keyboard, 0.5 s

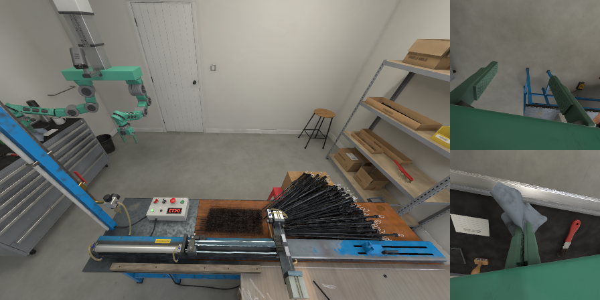R -1825 815 1216, -1 100 0, 41 0 -91, 2. L -830 808 1075, 0 100 0, 99 0 -14, 104. Base. Camera 1782, 1 64 77, 100 -1 0

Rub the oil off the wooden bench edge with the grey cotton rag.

R> d85 r3 s84 q14 x2
